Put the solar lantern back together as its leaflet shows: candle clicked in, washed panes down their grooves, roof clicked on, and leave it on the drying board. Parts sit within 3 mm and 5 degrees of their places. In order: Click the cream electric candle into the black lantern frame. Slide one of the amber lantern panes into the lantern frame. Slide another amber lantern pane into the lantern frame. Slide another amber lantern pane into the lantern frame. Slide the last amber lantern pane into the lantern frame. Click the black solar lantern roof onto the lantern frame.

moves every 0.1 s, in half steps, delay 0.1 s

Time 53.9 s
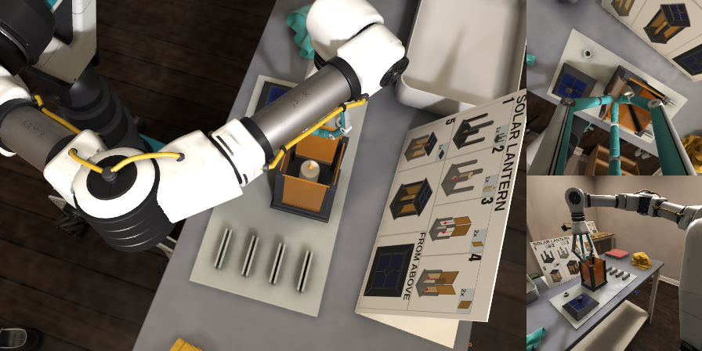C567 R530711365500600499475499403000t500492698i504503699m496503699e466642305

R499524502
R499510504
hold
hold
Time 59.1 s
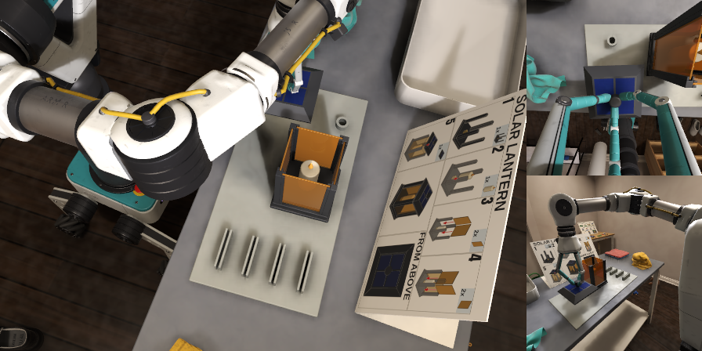C567 R516716399500600500430500428016t500487698i514508698m488508699e475640320

R515380441
R523416406
R531456375
R534478361
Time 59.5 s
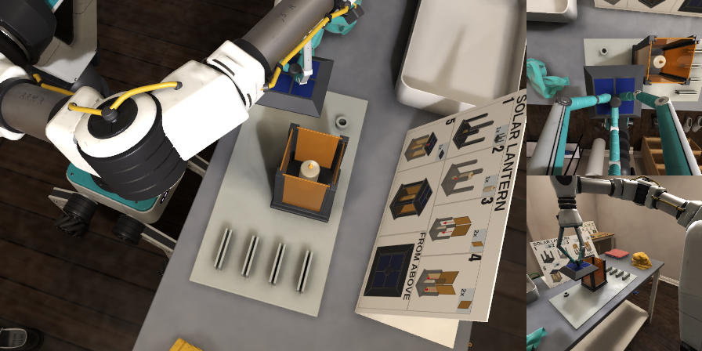C567 R518698390500600500430500428016t500487698i514508698m488508699e469630316

R534494363
R532498373
R526504392
R521510416
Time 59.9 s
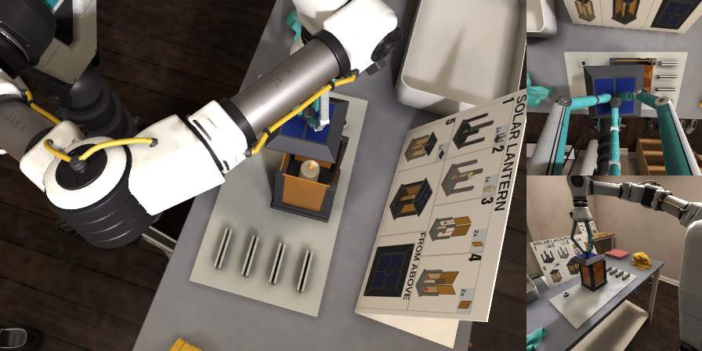C567 R524696366500600501430500428016t500487698i514508698m488508699e461632303

R513516447
R507516473i458473475
R502510490
hold
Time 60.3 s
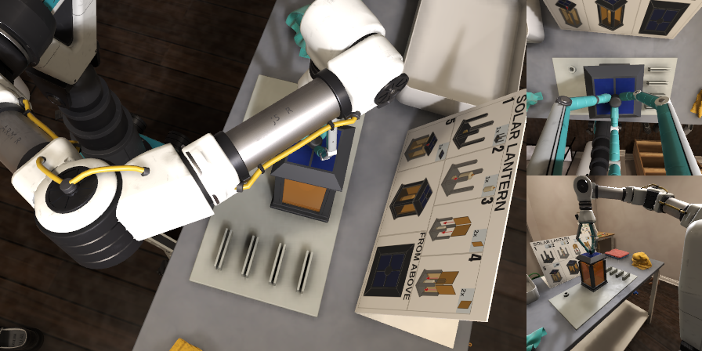C567 R527699354500600500430500428016t500487698i514508698m488508699e458635299

hold
R499498504500502500500
hold
R499496504
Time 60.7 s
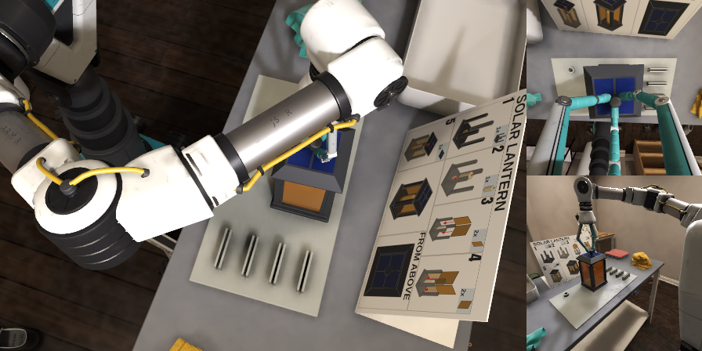C567 R527699353500600500430500429016t500487698i514508698m488508699e458636298

hold
R500498504497502501500
R501502509497504503500
R501506509497506503500
R499506508
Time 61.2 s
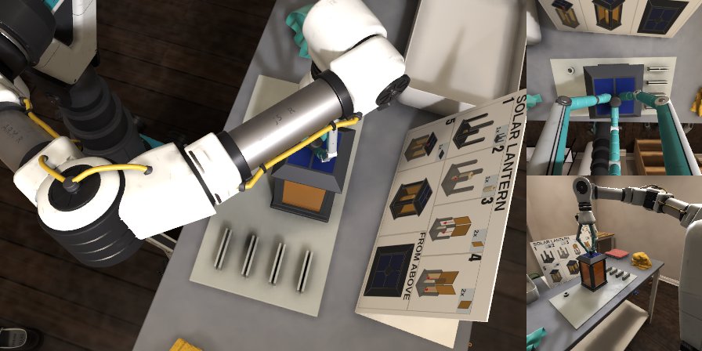C567 R528700354499600499429498430016t500487698i514508698m488508699e459635299

R498506506
R499504504
R499506504
R499506502
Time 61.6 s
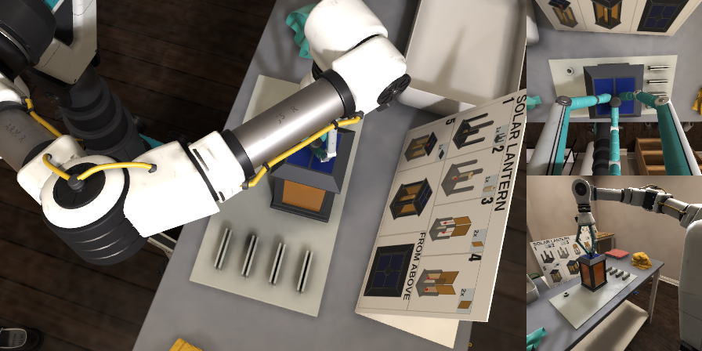C567 R528701354498600499428498431016t500487698i514508698m488508699e460636300

R497506501
hold
hold
hold
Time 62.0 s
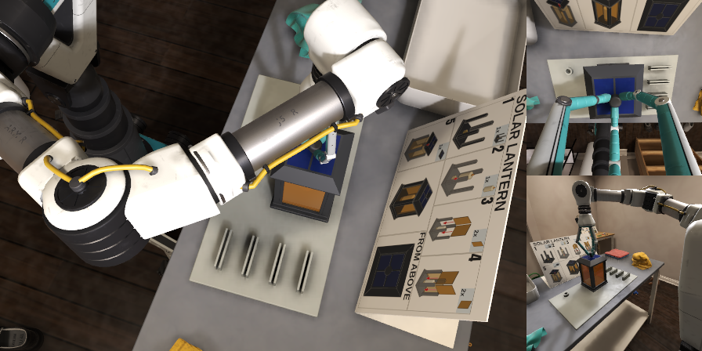C567 R527702354498600499428498431016t500487698i514508698m488508699e460637299

R499504504t501532486i457473474m542475474
R499510504
R499516502
R499520502
R499524502
